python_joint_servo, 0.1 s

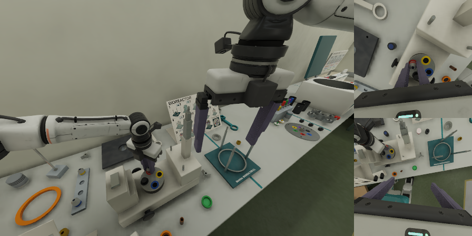R joints 131 43 -96 115 126 -98 73, 335 -162 1161, 0 0 -100, 0 -100 0, 128. L joints 94 18 -108 88 94 -73 35, 474 62 881, 1 0 -100, -56 -83 -1, 24. Torso joints 388. Base. Head -9 35. Camera 156 -14 1374, 81 -13 -58, -16 -99 0
right.servo_j([2.283, 0.757, -1.671, 2.007, 2.205, -1.706, 1.268])
right.gripper.move(0.128)
left.servo_j([1.636, 0.321, -1.891, 1.543, 1.636, -1.274, 0.606])
left.gripper.move(0.024)
torso.move(0.388)
base.move(0.000, 0.000, 0.000)
head.move(-0.160, 0.616)

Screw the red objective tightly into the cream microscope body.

right.servo_j([2.284, 0.755, -1.671, 2.002, 2.207, -1.709, 1.266])
left.servo_j([1.628, 0.326, -1.887, 1.546, 1.628, -1.272, 0.139])
left.gripper.move(0.018)
torso.move(0.386)
